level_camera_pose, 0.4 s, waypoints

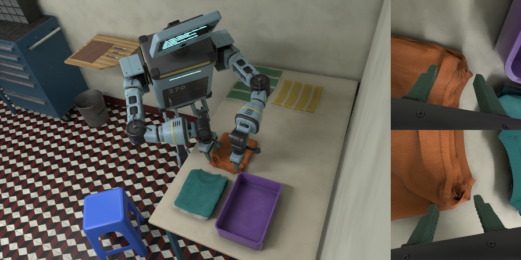R -85 1271 1085, 11 99 6, -48 11 -87, 56. L 48 1272 1011, -1 99 13, -47 11 -87, 58. Base. Camera 2118, -10 70 70, 99 13 0
R479818521511599506452511413056 L512818503499599513453511413058 B500500500

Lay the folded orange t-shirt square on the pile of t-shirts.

R479817522511599506452511413059
